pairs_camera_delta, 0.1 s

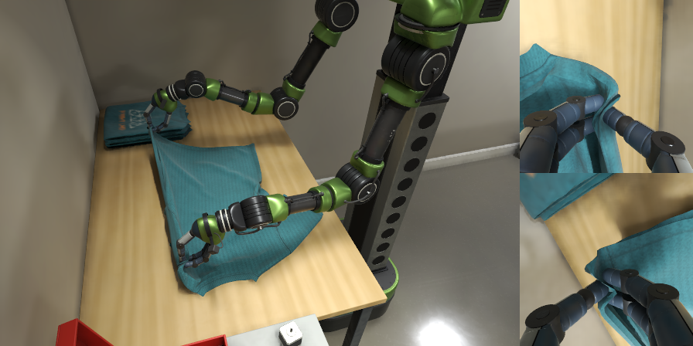R -397 -169 1365, -49 78 40, 87 42 26, 0, tips 0 -6 144, 12 4 147, -12 4 146. L -203 232 991, -62 73 28, -76 -47 -46, 0, tips 0 4 144, 12 -10 146, -12 -10 146. Base. Camera 1716, 1 -77 -64

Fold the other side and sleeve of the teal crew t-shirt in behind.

R: position x=-3 y=+8 z=+6 rotation rx=+0.3 ry=+0.6 rz=-0.4 thumb thumb_x=+0 thumb_y=+30 thumb_z=-21 index index_x=+0 index_y=-27 index_z=-17 middle middle_x=+0 middle_y=-24 middle_z=-14 | L: position x=-8 y=+9 z=+7 rotation rx=+0.5 ry=+1.0 rz=-1.2 thumb thumb_x=+0 thumb_y=-29 thumb_z=-21 index index_x=+0 index_y=+25 index_z=-13 middle middle_x=+0 middle_y=+26 middle_z=-14 | base forward=+0 left=+0 turn_left=+0.0
